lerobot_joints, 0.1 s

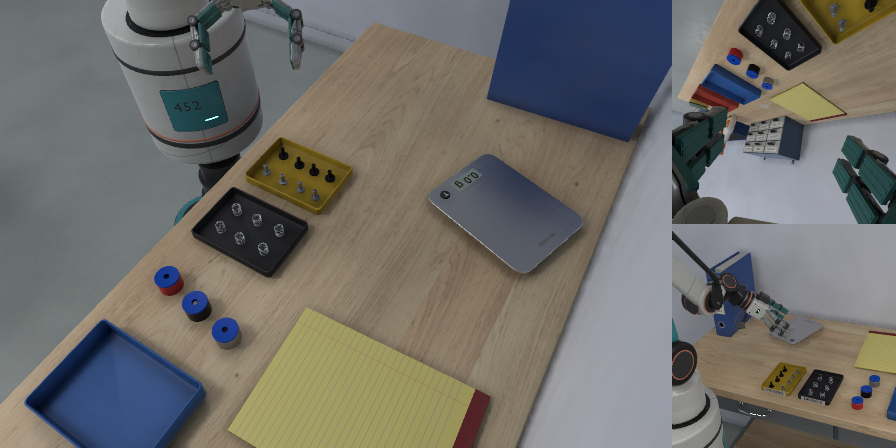R joints -38 -8 142 -42 59 61, 439 134 269, 75 -14 -64, 19 98 0, 120. Torso joints 215. Camera 1091 130 736, -59 10 -80, 23 97 -4
{"j1.pos": -37.9, "j2.pos": -8.2, "j3.pos": 142.3, "j4.pos": -42.1, "j5.pos": 59.4, "j6.pos": 60.6, "grip.pos": 100, "t1.pos": 214.8}

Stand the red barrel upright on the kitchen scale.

{"j1.pos": -36.8, "j2.pos": -8.2, "j3.pos": 142.4, "j4.pos": -40.8, "j5.pos": 58.7, "j6.pos": 58.8, "grip.pos": 100, "t1.pos": 214.8}
